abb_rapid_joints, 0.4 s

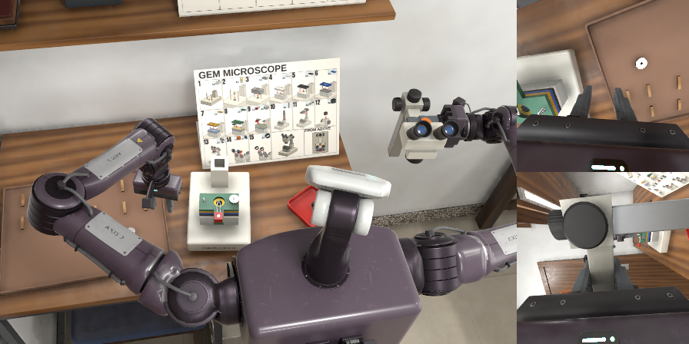R joints 39 80 -34 80 -64 80 119, 482 -348 345, 15 99 0, 0 0 -100, 30. L joints 112 51 -125 102 -70 10 -62, 482 272 131, 0 -1 -100, 36 93 -1, 35. Torso joints 829. Base. Camera -357 224 1404, 58 -14 -81, -17 -98 4
T_ROB_R: MoveAbsJ [39.0,79.7,-34.4,80.0,-63.6,79.5,119.3], vmax, fine, tool0;
T_ROB_R: g_MoveTo 29.7;
T_ROB_L: MoveAbsJ [112.2,51.0,-124.5,102.3,-69.7,10.0,-62.2], vmax, fine, tool0;
T_ROB_L: g_MoveTo 34.8;
Set_torso [829.2];
Set_base [0.0,0.0,0.0];

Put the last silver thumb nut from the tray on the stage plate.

T_ROB_R: MoveAbsJ [38.1,79.6,-33.1,80.2,-64.1,79.4,119.3], vmax, fine, tool0;
T_ROB_R: g_MoveTo 0.0;
T_ROB_L: MoveAbsJ [106.4,56.2,-122.7,98.3,-69.1,6.2,-34.1], vmax, fine, tool0;
Set_torso [830.5];
Set_base [0.0,0.2,0.0];
